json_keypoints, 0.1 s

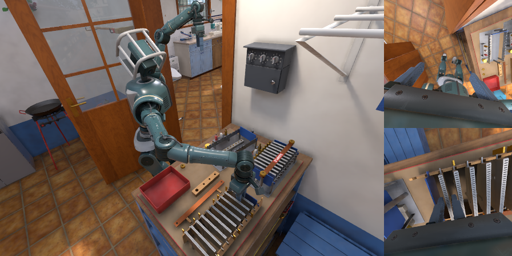R 402 -647 991, -1 0 -100, -82 -57 1, 19. L 396 131 1448, 0 0 -100, 0 -100 0, 110. Base. Camera 193 -1086 1683, 7 82 -57, 99 -14 -9
{"right": {"points": [402.9, -646.2, 1111.1, 417.7, -635.5, 991.0, 385.5, -657.6, 991.4]}, "left": {"points": [395.7, 131.1, 1567.9, 395.9, 66.0, 1448.0, 395.7, 196.0, 1447.8]}, "base": [0.0, 0.0, 0.000]}

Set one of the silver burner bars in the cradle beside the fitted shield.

{"right": {"points": [402.7, -646.2, 1104.1, 417.7, -635.5, 984.0, 385.5, -657.7, 984.3]}, "left": {"points": [395.5, 131.2, 1567.9, 395.7, 66.0, 1448.0, 395.5, 196.0, 1447.8]}, "base": [-0.2, 0.0, 0.000]}
